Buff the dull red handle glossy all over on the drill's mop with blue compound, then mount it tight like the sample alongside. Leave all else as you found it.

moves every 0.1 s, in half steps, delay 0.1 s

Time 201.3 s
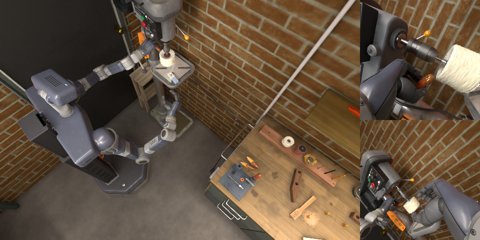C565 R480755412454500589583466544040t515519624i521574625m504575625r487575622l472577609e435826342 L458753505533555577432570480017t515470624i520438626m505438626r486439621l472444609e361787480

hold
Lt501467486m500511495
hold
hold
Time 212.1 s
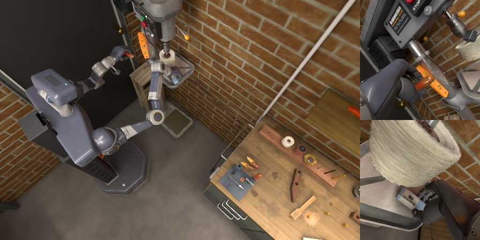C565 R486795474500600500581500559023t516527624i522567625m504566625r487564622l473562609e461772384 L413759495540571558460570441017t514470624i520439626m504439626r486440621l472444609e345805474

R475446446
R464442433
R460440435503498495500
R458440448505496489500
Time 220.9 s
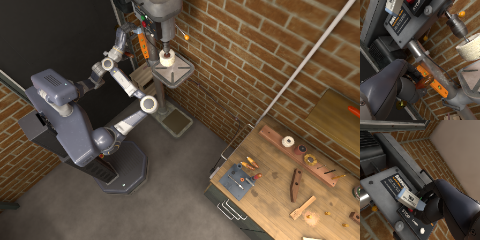C565 R435700483573516567486408537024t515527624i522566625m504565625r488564622l473562609e457741387 L413759495540571558460570441017t515470624i520439626m504439626r486440621l472444609e345805474

hold
R500498497
R503498502501504498500
R510498510501510498500
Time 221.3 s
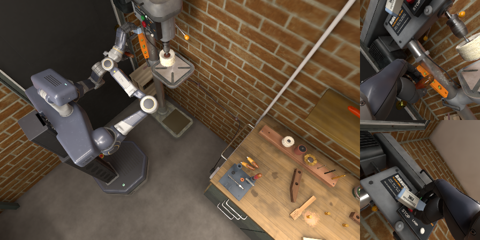C565 R435700483573516567486408537024t515527624i522566625m504565625r488564622l473562609e457741387 L413759495540571558460570441017t515470624i520439626m504439626r486440621l472444609e345805474

R519500518502516497500r501493498
R527500524501520496500
R527500524500516497500
R523500519500510497500
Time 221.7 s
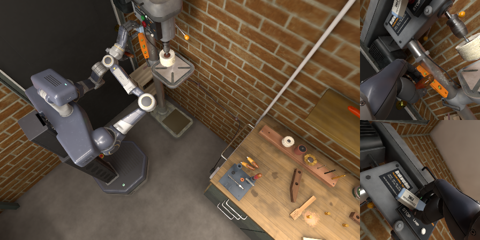C565 R440701487580514558488408538024t515527624i522566625m504565625r488564622l473562609e453741391 L413759495540571558460570441017t515470624i520439626m504439626r486440621l472444609e345805474

R521500512e495496504
R519498508
R517498507
R519500508t502534487i498484494m500492497
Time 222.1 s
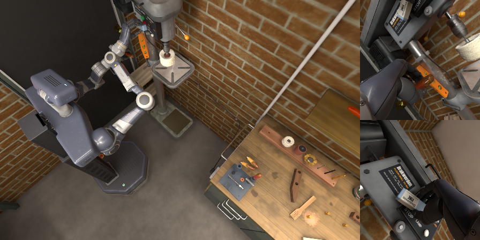C565 R443700490582513555488408538024t515525624i522564624m504564625r488563622l473562609e452740392 L413759494540571558460571441017t515470624i520439626m504439626r486440621l472444609e345805474

Ri498486495m500493498r500496498
R518502505
hold
Rt503536487m500495499r501498500
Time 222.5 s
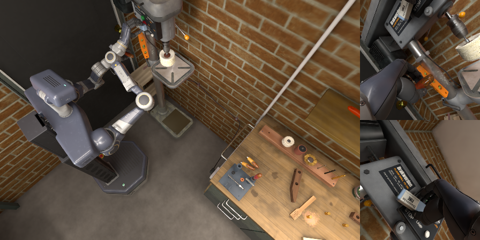C565 R443700491582512555488408538024t515523625i520563624m504562624r488561620l473562609e452740392 L413759494540571558460570441017t515470624i520439626m504439626r486440621l472444609e345805474

hold
hold
hold
Ri501488496
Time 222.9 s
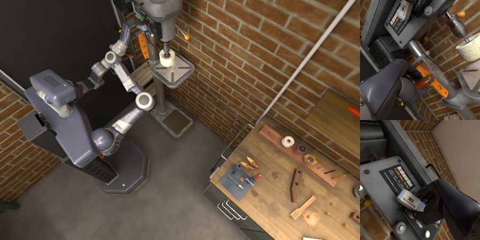C565 R443700491582512555488408538024t515523625i519563624m504563625r489561621l473562609e452740392 L413759494540571558460570441017t515470624i520439626m504439626r486440621l472444609e345805474

hold
hold
hold
hold
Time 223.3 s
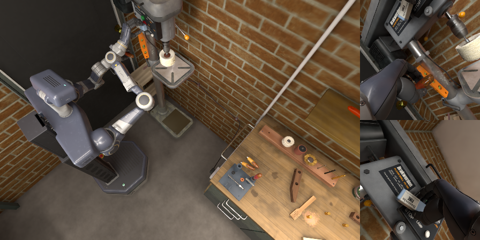C565 R444700491582512555488408538024t515523625i521563624m504563625r489562621l473562609e452740392 L413759494540571558460570441017t515470624i520439626m504439626r486440621l472444609e345805474

R515500503
R508500499
R497500490
R480500476t504537486m500494498
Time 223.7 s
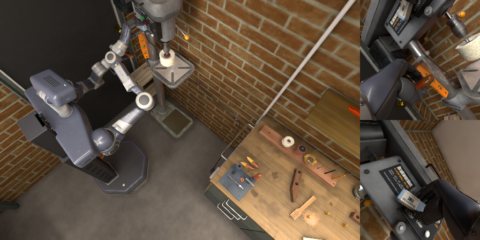C565 R443700491582512555488408538024t515524624i521563624m504563625r489562621l473562609e452740392 L413759494540571558460570441017t515470624i520439626m504439626r486440621l472444609e345805474

R463500462500502503500
R464504448500500507500i500484495m501491496r500495498e503494495
R476512437496498512500t502534487i500483495
R504528425493498520500
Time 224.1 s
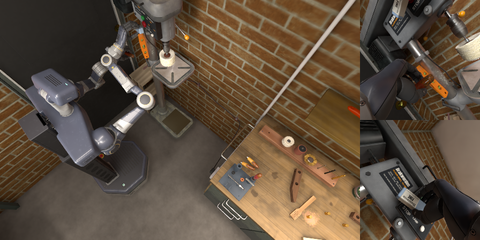C565 R438702484582515555491408539024t516526624i521566625m504565626r489563622l473562609e452740392 L413759495540571558460570441017t515470624i520439626m504439626r486440621l472444609e345805474

R527540416492498526500
R538544412489498529500e546526452
R540546411488498531500e544528448
R540546408490498532500e541532446
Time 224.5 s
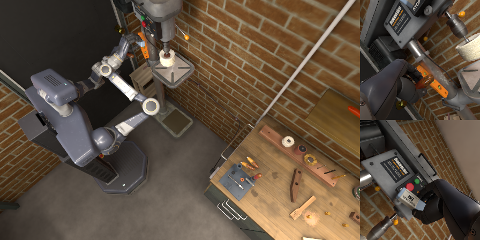C565 R442710468577532555506411544024t516526624i521566625m504565626r489563621l473562609e460744384 L413759495540571558460570441017t515470624i520439626m504439626r486440621l472444609e345805474

R539546410490498532500
R540546411490498532500
R540546411488498531500
R540546411488498531500e525548440
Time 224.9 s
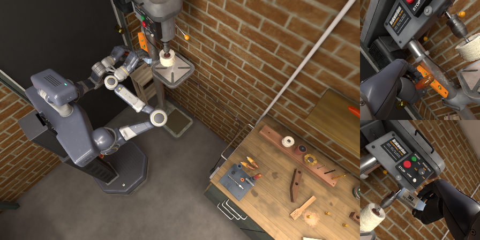C565 R450721449566553553525418552024t516526624i521566625m504565626r489563621l473562609e469753372 L413759495540571558460570441017t515470624i520439626m504439626r486440621l472444609e345805474

R539546413490498532500e522550437
R539546413490498532500e515556440
R540546416488498531500e510552436
R535540426489498526500t500534487r500496499e510536426
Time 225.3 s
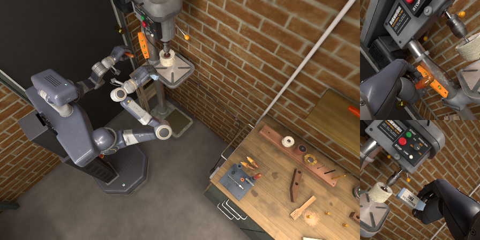C565 R459733430550571549541430559024t517526624i521566625m504565626r489563621l473562609e474764359 L413759494540571558460570441017t515470624i520439626m504439626r486440621l472444609e345805474

R528532439492498521500e508518415
R516520460495500514500e506504433
R507508480e502498462
R499500494499500502500
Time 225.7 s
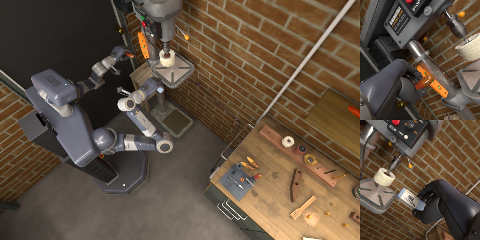C565 R465740417537581545551442563024t516526624i521566625m504565626r488564622l473562609e476769343 L413759494540571558460570441017t515470624i520439626m504439626r486440621l472444609e345805474

R497498500
hold
R498498499
hold
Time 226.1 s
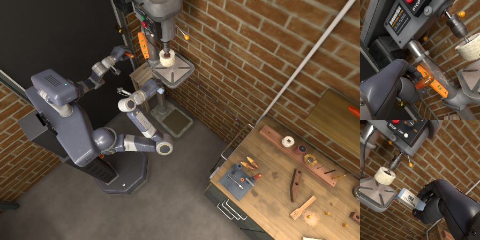C565 R465741416536582545551442564024t516526624i521566625m504565626r488564622l473562609e476769341 L413759495539571558460570441017t515470624i520439626m504439626r486440621l472444609e345805474

B500497500
B500493501
B500487501
B500481502
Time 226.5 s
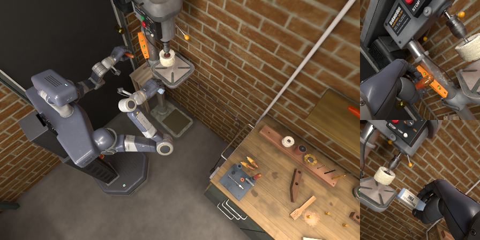C565 R466741415536582545551442564024t516526624i521566625m504565626r488564622l473562609e477769340 L414759494540571558460570441017t515470624i520439626m504439626r486440621l472444609e346805473

B499476502
B499472503
Lt501467486 B500467503
B500462504
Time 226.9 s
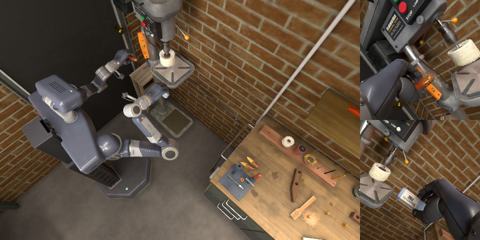C565 R473741408536582545551442564024t516526624i521566625m504565626r488564622l473562609e484769334 L421759485539571559461570441017t515470624i520439626m504439626r486440621l472444609e351805466

B499457504
B499453504
B500449504
B500446505
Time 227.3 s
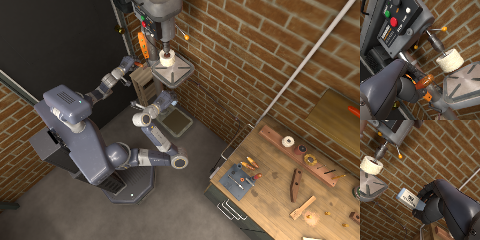C565 R486741395535582545550442565024t516526624i521566625m504565626r488564622l473562609e496769322 L432759472538571559461570440017t514470624i520439626m504439626r486440621l472444609e362805452

B499443506
B499439506
B499436506
B499434506
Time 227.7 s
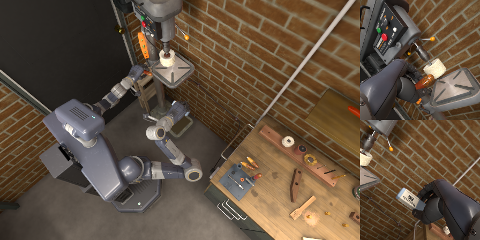C565 R503741379535582546549442566024t516526624i521566625m504565626r488564622l473562609e514769306 L447759455537571560463570440017t514470624i520439626m504439626r486440621l472444609e378805434

B499432506
B500430506
B500429507
B499428507
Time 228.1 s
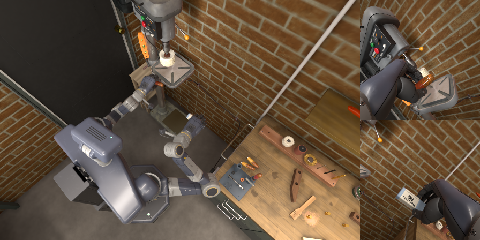C565 R523741359534582547548442566024t516526624i521566625m504565626r488564622l473562609e535769287 L466759434536571560464570439017t514470624i520439626m504439626r486440621l472444609e397805413

B499427507
B499427507
B499427507
B499428506
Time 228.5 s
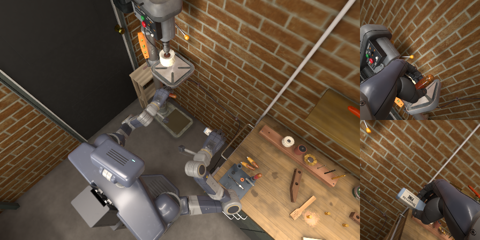C565 R544741339533582548546442567024t516526624i521566625m504565626r488564622l473562609e558769267 L486759413535571561465570438017t514470624i520439626m504439626r486440621l472444609e417805390

B499429506
B500431507
B500432507
B499434506
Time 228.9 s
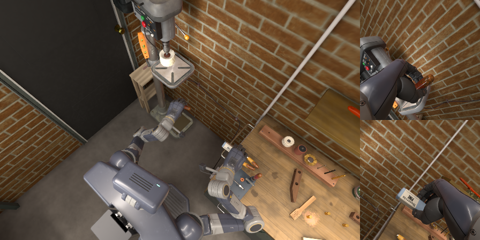C565 R566741320532582548545442568024t516526624i521566625m504565626r488564622l473562609e581769249 L506759393534571562466570438017t514470624i520439626m504439626r486440621l472444609e437805369

B499437506
B499440506
B499443505
B499447505
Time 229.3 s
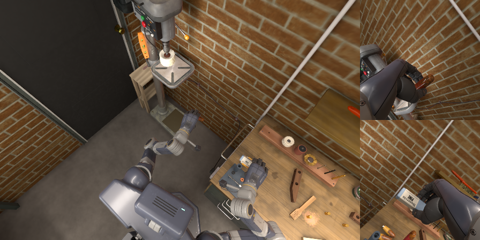C565 R585741304531582549544442569024t516526624i521566625m504565626r488564622l473562609e602769232 L524759375532571563467570437017t514470624i520439626m504439626r486440621l472444609e456805350

B500450505
B500454504
B500459503
B499464503
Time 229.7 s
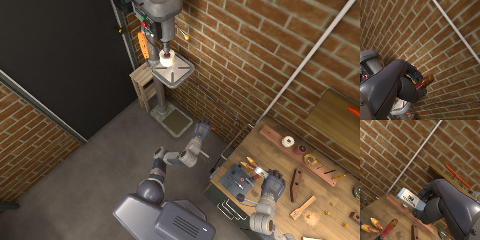C565 R600741291530582549543442570024t516526624i521566625m504565626r488564622l473562609e619769220 L539759362532571563468570437017t514470624i520439626m504439626r486440621l472444609e471805335

B499468503
B499472503
B500477502
B500483502
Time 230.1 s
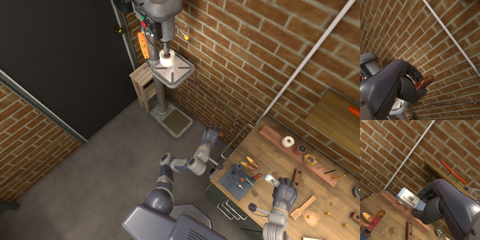C565 R610741283530582549542442570024t516526624i521566625m504565626r488564622l473562609e630769211 L547759353531571563469570436017t514470624i520439626m504439626r486440621l472444609e481805325

B500489501
B500494501
hold
hold
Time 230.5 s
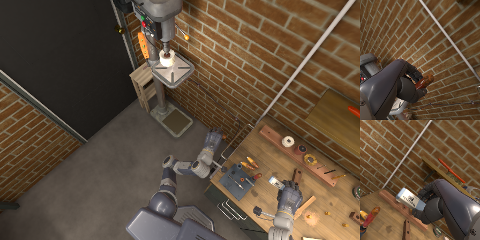C565 R613741281529582550542442570024t516526624i521566625m504565626r488564622l473562609e634769208 L550759351531571563469570436017t514470624i520439626m504439626r486440621l472444609e485805322

hold
hold
hold
R504506501496496499500
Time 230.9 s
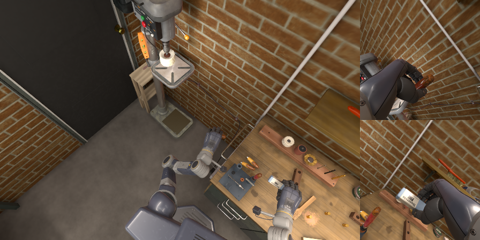C565 R613741281530582549542442570024t516526624i521566625m504565626r488564622l473562609e634769208 L550759351531571563469570436017t514470624i520439626m504439626r486440621l472444609e485805322

R510518507491492499500
R520532517487484498500
R528544522481478496500
R534552524476476496500
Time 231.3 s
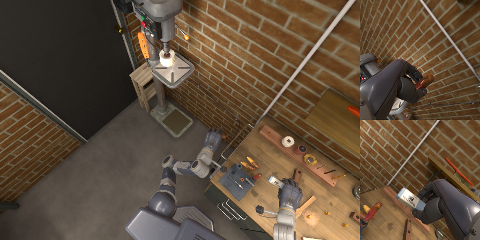C565 R616746284527585545535448578024t516526624i521566625m504565626r488564622l473562609e633773207 L550759351531571563469570436017t514470624i520439626m504439626r486440621l472444609e485805322

R536554525475474497500
R535554527475474497500
R534556529476474496500
R532556527475474494500
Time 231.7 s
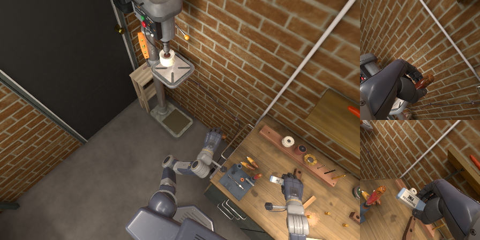C565 R624759290522592533517464592024t516526624i521566625m504565626r488564622l473562609e632780205 L550759351531571563469570436017t514470624i520439626m504439626r486440621l472444609e485805322

R533554526475474494500e499500504
R535556527475474497500e500494510
R535556527475474497500t501533487m500489496
R534554529476474496500
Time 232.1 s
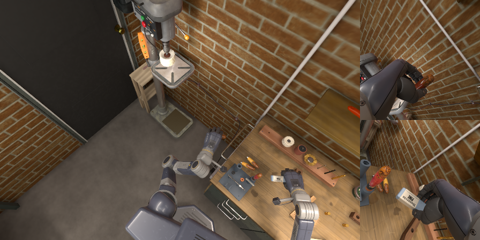C565 R632772296519596518497482598024t516526624i521566625m504565626r488564622l473562609e632781206 L550759351531571563469570436017t514470624i520439626m504439626r486440621l472444609e485805322

R532554527476474496500
R532558527476476496500
R532564525479478495500
R527576521485484497500
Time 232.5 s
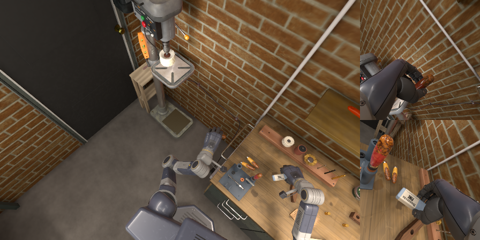C565 R639785302520598504478501598024t516526624i521566625m504565626r488564622l473562609e631779212 L550759351531571563469570436017t514470624i520439626m504439626r486440621l472444609e485805322

R523586519491492499500e490524510
R521592515e488534499
R516590511
R511576508501500498500
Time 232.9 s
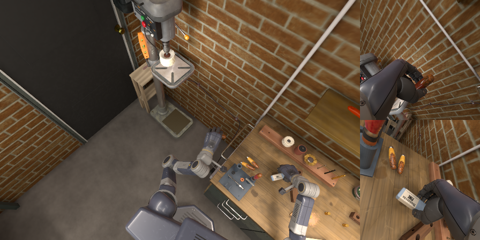C565 R645804306521598499473507596024t516526624i521566625m504565626r488564622l473562609e629783214 L550759351531571563469570436017t514470624i520439626m504439626r486440621l472444609e485805322

R507558505
R503538502
R500524500t500526491i499487496m500492496r500496499
R498514499t500509498i500496499m500497499r500499499
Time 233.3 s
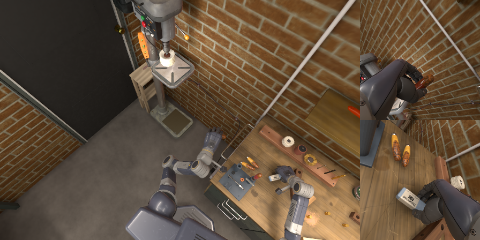C565 R646816307521598499472507596024t516526624i521566625m504565626r488564622l473562609e626790214 L550759351531571563469570436017t514470624i520439626m504439626r486440621l472444609e485805322

R497510498t500499500i500501500m500501500r500501500l500501500
Rt500498500i501502500m500502500r500502500l500503500
Rt500497500i500503500m500503500r500504500l500504500
Rt500497500i500504500m500504500r500505500l500505500 Lt503467486m500510496
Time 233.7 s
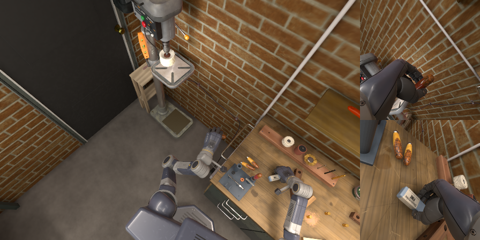C565 R646818307521598499472507596029t516524625i521568625m504567626r488565622l473564610e626792213 L550759351531571563469570436017t514470624i520439626m504439626r486440621l472444609e485805322

Rt500491499i500510500m500511499r500511500l499515500
Rt500493499i500507500m500509499r500510500l500512500
Rt500496500l500509499
hold
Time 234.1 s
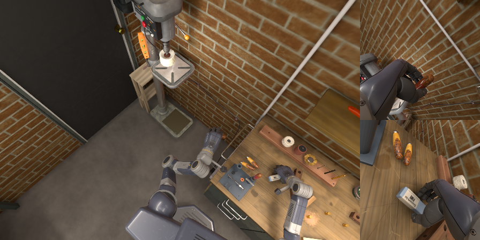C565 R646818307521598499472507596045t515516624i521577625m504577625r488577622l472578610e626792213 L550759351531571563469570436017t515470624i520438626m503439626r486440621l472444609e485805322

Rr499501500
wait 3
R498490499
R498480499
R498462499
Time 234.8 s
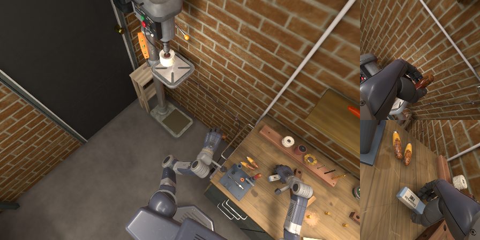C565 R646817307521598499473507596046t515516624i521577625m504578625r487578622l472579609e626791214 L550759351531571563469570436017t515470624i520438626m503439626r486440621l472444609e485805322

R498444499
R498422499e516454511
R498408496
R492406490503504502500
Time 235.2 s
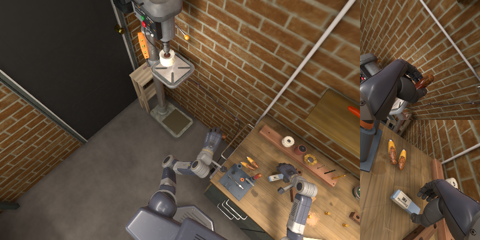C565 R646806307521598499472507596046t515516624i521577625m504578625r487578622l472579609e628785215 L550759351531571563469570436017t515470624i520438626m503439626r486440621l472444609e485805322

R483412486507508507500
R474426474511516512500
R465438466516522516500
R460446460517524517500e504514463
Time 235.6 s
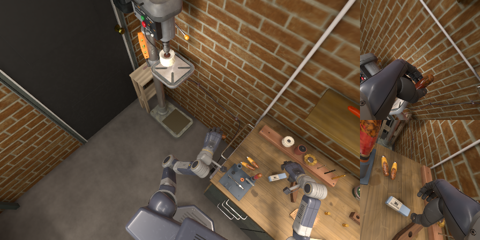C565 R643787304516599503479501598046t515516624i521577625m504578625r487578622l472579609e631778215 L550759351531571563469570436017t515470624i520438626m503439626r486440621l472444609e485805322

R457448457518524520500e504512463
R457450457518526520500
R456450459518526520500
R456450459518526520500
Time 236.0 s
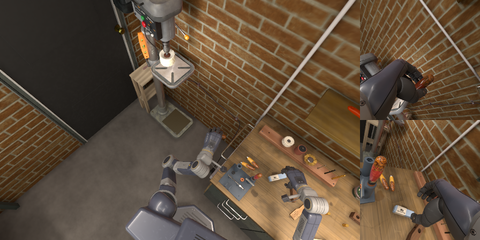C565 R634776296504599514498486599046t516516624i521577625m504578625r487578622l472579609e631782207 L550759351531571563469570436017t515470624i520438626m503439626r486440621l472444609e485805322

R456448459518526520500
R456450459518524520500
R456450459518524520500 Lt501467486
R459454461516524519500
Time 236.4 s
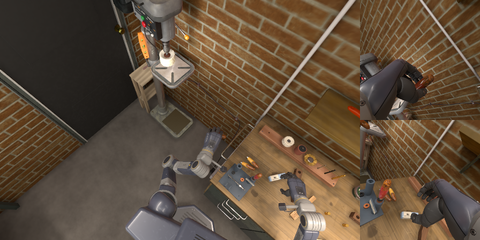C565 R624765287494596528520473594046t516516624i521577625m504578625r487578622l472579609e631785202 L550759351531571563469570436017t515470624i520438626m503439626r486440621l472444609e485805322

R465460466514520515500e502492487
R474472477509514511500
R485484487505508506500
R492492494
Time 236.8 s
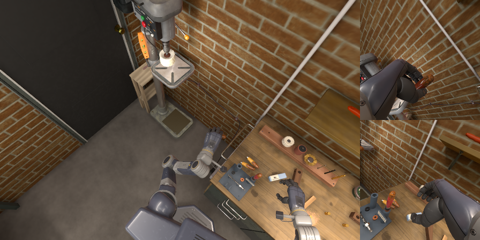C565 R617757281489591539537467587046t516516624i521577625m504578625r487578622l472579609e631784199 L550759351531571563469570436017t514470624i520438626m503439626r486440621l472444609e485805322

hold
hold
hold
B499502498
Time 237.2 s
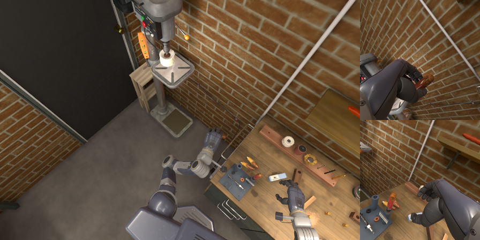C565 R616756280488591540539467586046t516516624i521577625m504578625r487578622l472579609e631784199 L550759351531571563469570436017t514470624i520438626m503439626r486440621l472444609e485805322

B495509491
B490519481
B486529470
B482538462
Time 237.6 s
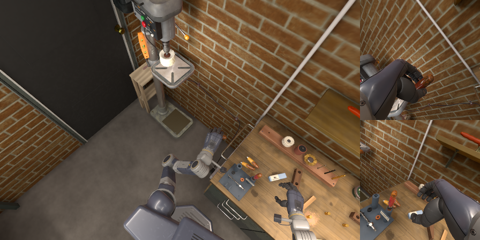C565 R614756277489591541542467584046t516516624i521577625m504578625r487578622l472579609e627784196 L551759350533571562466570438017t514470624i520438626m503439626r486440621l472444609e484805323

B478546455
B475552449
B474557443
B473559440
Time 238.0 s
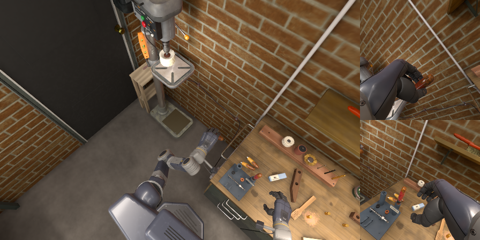C565 R599756267496591542554467578046t516516624i521577625m504578625r487578622l472579609e603784186 L546759349542571557458570443017t514470624i520438626m503439626r486440621l472444609e478805331

B473560440
B473559441
B474556444
B476552448
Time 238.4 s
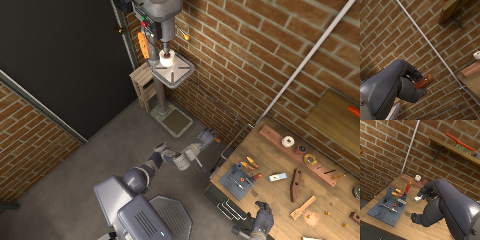C565 R579756258503591542567467567046t516516624i521577625m504578625r487578622l472579609e569784178 L543759348551571548448570451017t514470624i520438626m503439626r486440621l472444609e472805342

B479546454
B482538461
B485529470
B490520480
